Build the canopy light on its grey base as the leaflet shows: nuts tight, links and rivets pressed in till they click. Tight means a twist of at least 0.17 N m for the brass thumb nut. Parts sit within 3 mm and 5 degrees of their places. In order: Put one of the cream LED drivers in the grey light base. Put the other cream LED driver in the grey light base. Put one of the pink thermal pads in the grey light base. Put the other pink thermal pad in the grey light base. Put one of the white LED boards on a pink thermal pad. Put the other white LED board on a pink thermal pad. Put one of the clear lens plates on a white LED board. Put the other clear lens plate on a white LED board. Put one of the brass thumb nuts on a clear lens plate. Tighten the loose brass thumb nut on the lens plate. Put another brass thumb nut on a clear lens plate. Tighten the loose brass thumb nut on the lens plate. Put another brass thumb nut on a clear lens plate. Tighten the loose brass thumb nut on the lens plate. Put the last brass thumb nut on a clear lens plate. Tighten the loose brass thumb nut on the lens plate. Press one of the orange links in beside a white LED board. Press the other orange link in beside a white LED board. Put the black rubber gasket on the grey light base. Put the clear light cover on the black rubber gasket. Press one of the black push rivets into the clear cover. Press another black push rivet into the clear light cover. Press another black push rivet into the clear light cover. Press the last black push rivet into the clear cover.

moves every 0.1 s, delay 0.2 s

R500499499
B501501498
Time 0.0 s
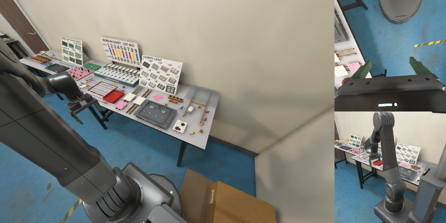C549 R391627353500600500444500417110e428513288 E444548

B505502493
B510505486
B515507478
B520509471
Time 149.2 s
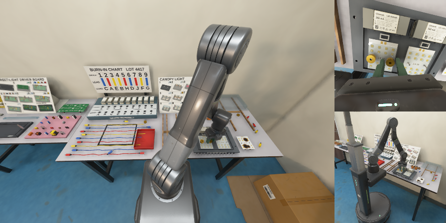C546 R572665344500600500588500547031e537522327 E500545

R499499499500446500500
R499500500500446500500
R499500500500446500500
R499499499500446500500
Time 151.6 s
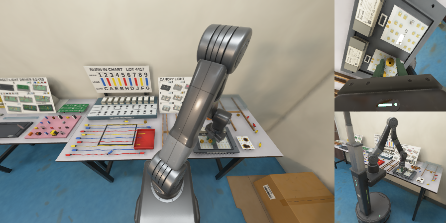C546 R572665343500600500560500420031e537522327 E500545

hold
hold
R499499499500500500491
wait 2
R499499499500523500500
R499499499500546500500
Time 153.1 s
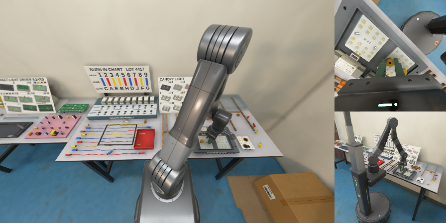C546 R572665343500600500419500442022e537522327 E500545

R499499499500554500500
R499499499500554500500
R499499499500555500500
R499499499500555500500
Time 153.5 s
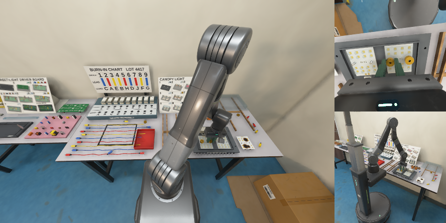C546 R572665343500600500402500521022e537522327 E500545

R499499499500554500500
R499499499500554500500
R499499499500554500500
R499499499500554500500
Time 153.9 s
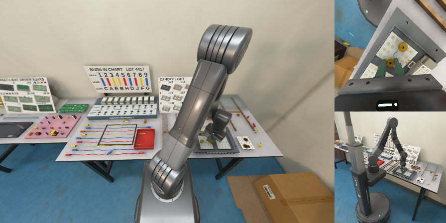C546 R572665343500600500451500587022e537522327 E500545

R499499499500554500500
R499499499500554500500
R499499499500554500500
R499499499500554500500
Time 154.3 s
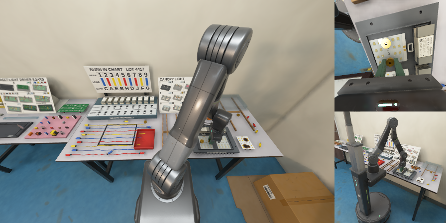C546 R572665343500600500532500595022e537522327 E500545

R499499499500554500500
R499499499500554500500
R499499499500554500500
R499499499500551500510
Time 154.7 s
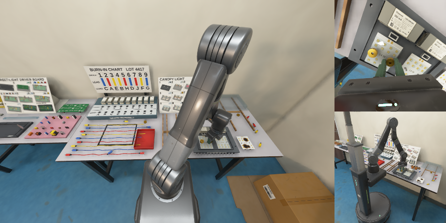C546 R572665343500600500592500540022e537522327 E500545

R499499499500531500509
R499499499500510500500
hold
R500499500500496500500
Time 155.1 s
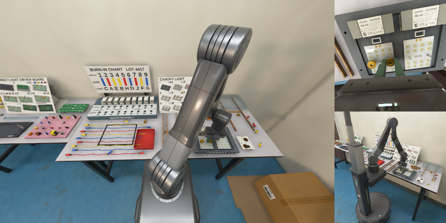C546 R572665343500600500600500492032e537522327 E500545

R500500500500477500500
R499500500500456500500
R499499500500447500500
R499499500500446500500
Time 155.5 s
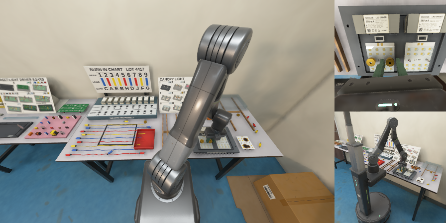C546 R572665343500600500596500527031e537522327 E500545

R499500499500446500500
R499500499500446500500
R499499500500446500500
R499499500500446500500
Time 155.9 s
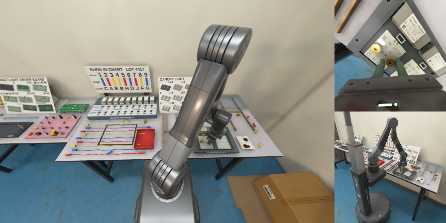C546 R572665343500600500544500590031e537522327 E500545

R499500499500446500500
R499500499500446500500
R499499500500446500500
R499499500500446500500
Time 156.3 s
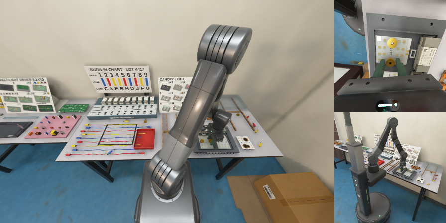C546 R572665343500600500463500593031e537522327 E500545

R500499500500446500500
R500500499500446500500
R499500499500446500500
R499499499500446500500
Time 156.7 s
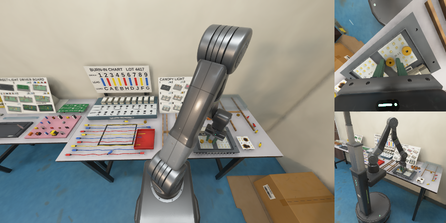C546 R572665344500600500406500535031e537522327 E500545

R499499500500446500500
R499500500500446500500
R499500500500446500500
R499499499500446500500
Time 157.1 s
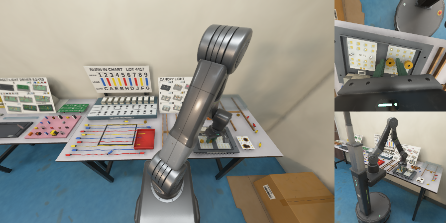C546 R572665344500600499411499454031e537522327 E500545

R499499499501446500500
R499499500501446500500
R500499500500446499500
R500500499500446499500
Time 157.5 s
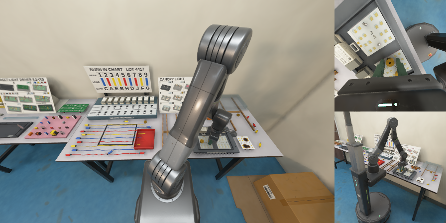C546 R572665344500600500475500403031e537522327 E500545

R499500499500446500500
R499499500500450500483
R499499500500469500500
R499500499500489500500
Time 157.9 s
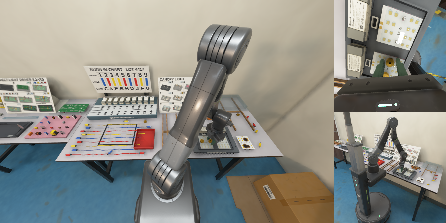C546 R572665344500600500558500418031e537522327 E500545

hold
hold
hold
R499499499500501500491
hold
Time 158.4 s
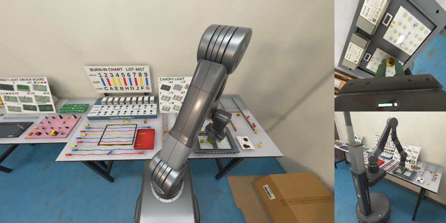C546 R572665343500600500561500421022e537522327 E500545

R499499499500500500500
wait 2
R499500499500523500500
R499500499500546500500
R499500499500553500500
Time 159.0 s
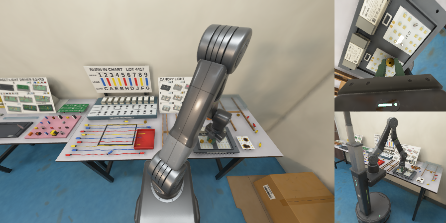C546 R572665343500600500557500418022e537522327 E500545

R499500499500554500500
R499500499500555500500
R499500499500554500500
R499500499500554500500
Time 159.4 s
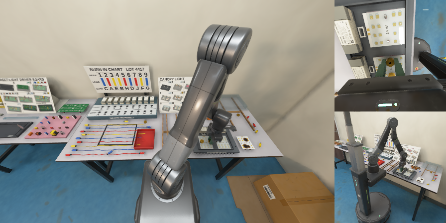C546 R572665343500600500478500402022e537522327 E500545

R499500500500554500500
R499500500500554500500
R499500500500554500500
R499500500500554500500
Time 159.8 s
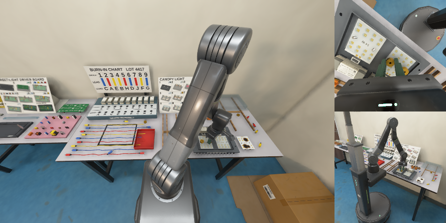C546 R572665344500600500413500451022e537522327 E500545

R499500500500554500500
R499500500500555500500
R499500500500555500500
R499500500500554500500
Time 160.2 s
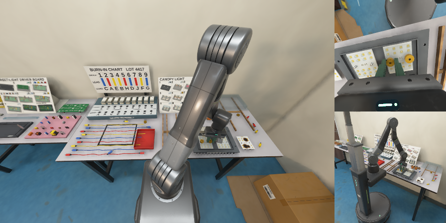C546 R572665344500600500405500532022e537522327 E500545

R499500500500554500500
R499500500500554500500
R499500499500554500500
R499500499500554500500
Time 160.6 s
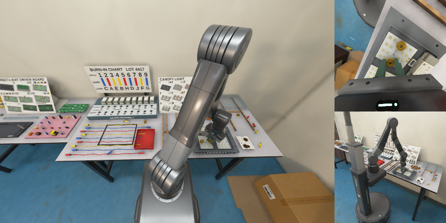C546 R572665344500600500460500592022e537522327 E500545

R499500499500554500500
R499500499500554500500
R499500499500554500500
R499500499500554500500
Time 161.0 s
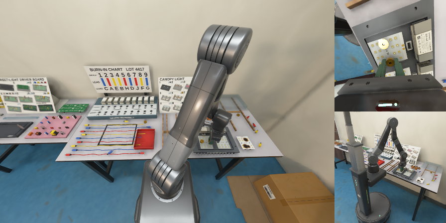C546 R572665343500600500551500586022e537522327 E500545

R499500499500554500500
R499500499500554500500
R499500499500551500510
R499500499500531500509
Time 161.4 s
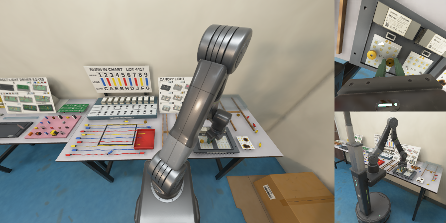C546 R572665343500600500595500530022e537522327 E500545

R499500499500510500500
R500499500
R500499500500496500500
R499499500500477500500
